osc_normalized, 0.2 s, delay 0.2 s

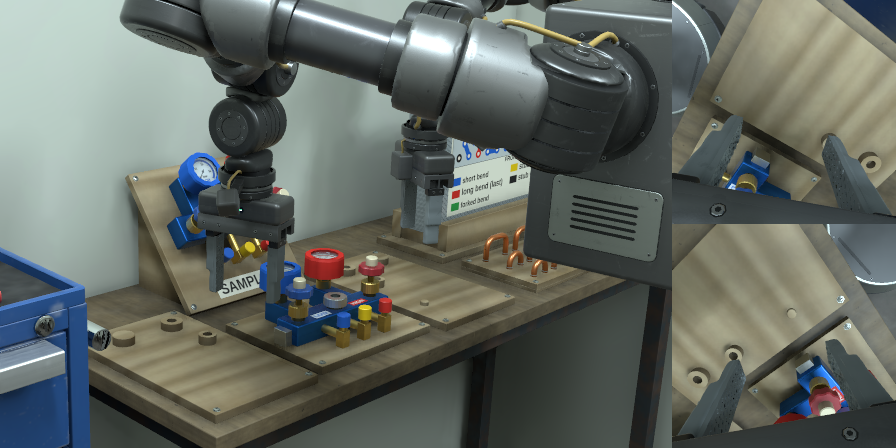R 435 -135 117, 0 0 -100, -82 57 0, 70. L 486 207 107, 0 0 -100, 98 19 0, 69. Base. Camera -340 1237 595, 53 -79 -29, -82 -57 4

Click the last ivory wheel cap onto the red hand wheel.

[-0.007, -0.019, -0.013, 0.000, -0.002, 0.028, -0.28, 0.000, 0.000, 0.000, 0.000, 0.000, 0.000, -0.26, 0.000, 0.000, 0.000]
